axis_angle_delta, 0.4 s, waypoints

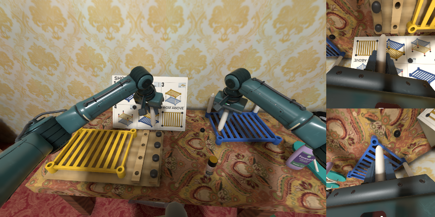R 595 -238 170, 22 -13 -97, 56 83 1, 22. L 588 89 187, 36 -10 -93, 27 96 0, 22. Base. Camera 116 7 562, 80 6 -60, 8 -100 0

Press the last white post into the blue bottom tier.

right position: 0.0 0.0 0.0; gripper: 0.1
left position: -0.1 -0.5 0.5; rotation: 0.15 0.03 -0.99 0.6; gripper: 0.0
